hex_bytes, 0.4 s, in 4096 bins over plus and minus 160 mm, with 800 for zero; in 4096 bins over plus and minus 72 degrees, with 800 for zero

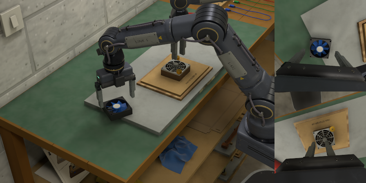R 119 876 1421, 0 100 0, -70 0 -71, 34. L -104 912 1207, 0 100 0, 90 0 44, 104. Base. Camera 986, -2 59 81, 100 4 0

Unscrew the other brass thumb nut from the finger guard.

A009C68AB802800C5DB1D8008008008008008000DF800800800
